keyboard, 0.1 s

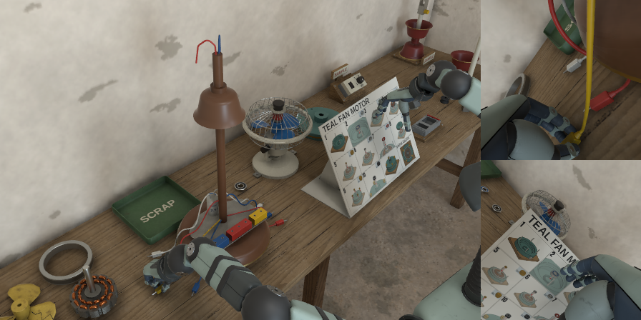R 415 747 1135, 0 100 0, -60 0 80, 81, tips 13 -10 103, 18 89 104, 3 90 105, -11 90 102. L -209 1043 807, -5 100 -5, 78 1 -63, 7, tips 12 -29 104, 20 -48 106, 5 -50 105, -9 -34 52. Camera 1060, 0 61 79, 100 0 0

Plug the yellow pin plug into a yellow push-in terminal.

L> d1 r15 i1 x7
